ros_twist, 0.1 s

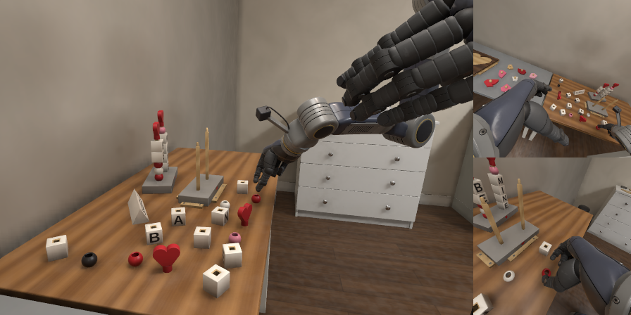R 463 -270 56, 40 -5 -91, -11 -99 0, 23, tips 15 20 125, 15 73 125, 6 44 74, -10 40 66, -21 39 60. L 445 161 320, 8 -80 -59, -99 -15 6, 96, tips 15 12 123, 21 -106 124, 4 -106 125, -13 -107 122, -28 -104 102. Base. Camera 644 400 321, -17 -94 -28, -98 17 2

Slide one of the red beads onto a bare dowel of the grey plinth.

right_twist: {linear: {x: 0.008, y: 0.002, z: -0.025}, angular: {x: 0.00, y: 0.00, z: 0.00}}
right_gripper: {position: 0.022}
right_thumb: {thumb_x: 0.000, thumb_y: 0.000, thumb_z: 0.000}
right_index: {index_x: 0.000, index_y: 0.000, index_z: 0.000}
right_middle: {middle_x: 0.000, middle_y: 0.000, middle_z: 0.000}
right_ring: {ring_x: 0.000, ring_y: 0.000, ring_z: 0.000}
right_little: {little_x: 0.000, little_y: 0.000, little_z: 0.000}
left_twist: {linear: {x: 0.000, y: 0.000, z: 0.000}, angular: {x: 0.00, y: 0.00, z: 0.00}}
left_gripper: {position: 0.096}
left_thumb: {thumb_x: 0.000, thumb_y: 0.000, thumb_z: 0.000}
left_index: {index_x: 0.000, index_y: 0.000, index_z: 0.000}
left_middle: {middle_x: 0.000, middle_y: 0.000, middle_z: 0.000}
left_ring: {ring_x: 0.000, ring_y: 0.000, ring_z: 0.000}
left_little: {little_x: 0.000, little_y: 0.000, little_z: 0.000}
cmd_vel: {linear: {x: 0.000, y: 0.000}, angular: {z: 0.00}}
